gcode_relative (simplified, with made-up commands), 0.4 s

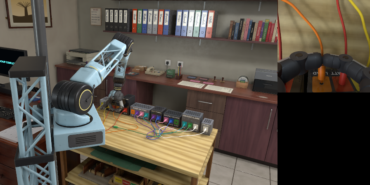R 421 706 843, -11 4 -99, -71 70 11, 0, tips 0 -13 158, 30 103 172, 0 7 160, -30 103 172. Base. Camera -5 -985 1565, 33 89 -31, 94 -34 4

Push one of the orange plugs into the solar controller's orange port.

G91 G1 X6.9 Y5.7 Z-4.4 A0.3 B-0.2 C0.5 S0.0
M100 (index) 0.0 -4.8 2.1
M100 (ring) 0.0 -3.7 1.6
